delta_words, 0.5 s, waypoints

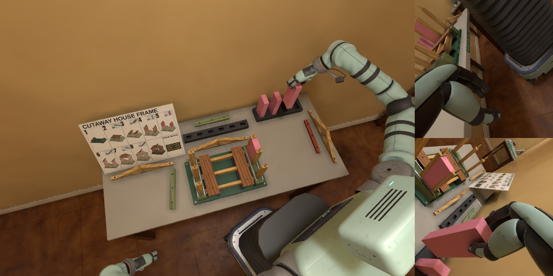R 352 811 614, -4 98 20, -97 1 -25, 20, tips 14 24 105, 18 57 106, 3 56 106. L -258 1110 -47, 0 100 0, -83 0 -56, 31, tips 13 -17 105, 18 -61 106, 4 -61 105. Base. Camera 1175, -2 91 42, 100 2 0

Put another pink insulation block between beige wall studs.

R left 86 up 42 near 166 tipnear 1 close 14t500515495i500494499m500494499 L right 0 open 1t500500500i501500500m500499500 B500500500
